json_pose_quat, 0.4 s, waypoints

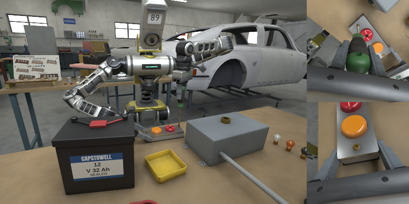R 416 -92 27, -6 84 -54, 100 7 0, 71. L 405 77 205, 0 1 -100, 64 -77 0, 34. Base. Camera 1065 -220 426, -91 23 -34, 23 97 2
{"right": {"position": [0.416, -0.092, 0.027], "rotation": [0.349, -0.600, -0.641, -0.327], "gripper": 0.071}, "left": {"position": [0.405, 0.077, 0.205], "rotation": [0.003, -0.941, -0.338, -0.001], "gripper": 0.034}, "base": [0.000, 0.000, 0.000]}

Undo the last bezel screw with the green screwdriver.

{"right": {"position": [0.416, -0.092, 0.028], "gripper": 0.060}, "left": {"position": [0.405, 0.077, 0.211], "rotation": [0.002, -1.000, -0.031, -0.002], "gripper": 0.001}}
